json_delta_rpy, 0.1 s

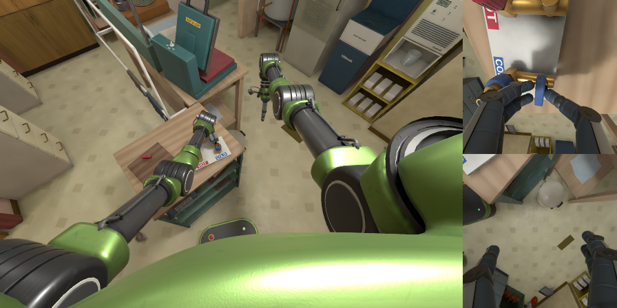R 690 -328 202, 10 -2 -100, 97 -21 10, 126, tips 0 -75 146, 12 74 147, -12 74 147. L 641 -40 69, -10 -15 -98, 97 22 -14, 16, tips 0 15 143, 12 -17 146, -12 -17 146. Base. Camera 97 -17 956, 42 -10 -90, -23 -97 0

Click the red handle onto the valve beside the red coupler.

{"left": {"position": {"x": -0.1, "y": 0.2, "z": 4.7}, "rotation": {"roll": -0.1, "pitch": -0.4, "yaw": 0.0}}}
